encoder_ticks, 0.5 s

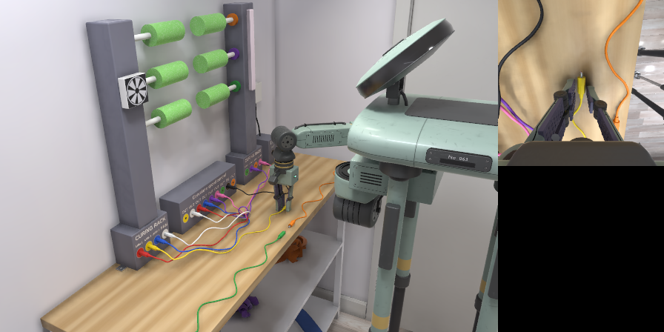R joints 93 101 -72 137 110 -95 141, 509 -119 18, 0 -2 -100, -100 8 0, 19. Torso joints 579. Base. Camera -66 1091 753, 46 -79 -40, -87 -49 -3
3109,3196,1232,3611,3303,969,3652,19,579,0,0,2048

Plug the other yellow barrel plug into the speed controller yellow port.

3107,3201,1230,3612,3302,969,3655,0,579,0,0,2048
